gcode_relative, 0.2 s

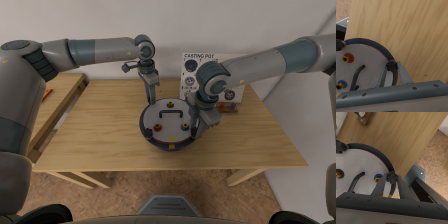R 413 -107 158, 0 0 -100, -91 -42 0, 38. L 604 102 158, -1 0 -100, 84 54 0, 37. Base. Camera 134 2 606, 65 2 -76, 2 -100 0

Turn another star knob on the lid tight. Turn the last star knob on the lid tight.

T1 G91 G1 X0.0 Y0.2 Z0.9 A0.0 B0.0 C0.0 S27.9
T2 G91 G1 X0.0 Y0.0 Z0.0 A0.0 B0.0 C0.0 S27.6
